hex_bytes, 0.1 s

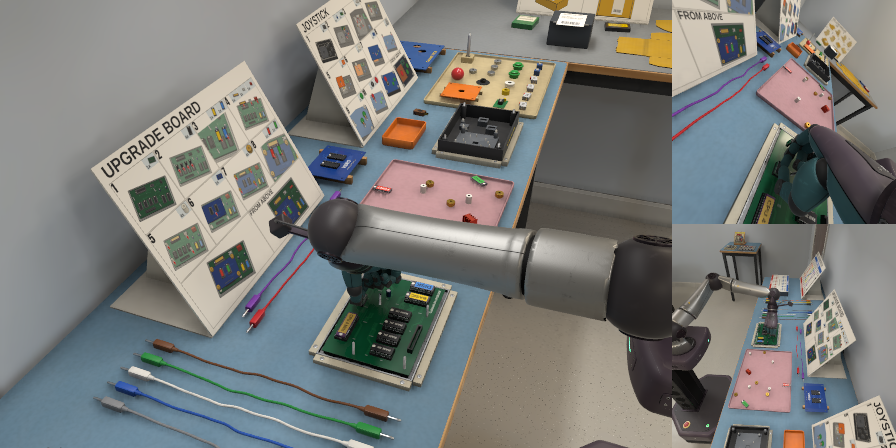R 25 670 758, 0 100 -1, 42 0 91, 0, tips 17 40 107, 19 52 109, 6 44 74, -10 40 66, -22 39 59. Base. Camera 693, -2 57 82, 100 3 0

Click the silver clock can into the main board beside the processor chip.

80680D809800800800FFF800800800800800800800800800800800800800800800800800800
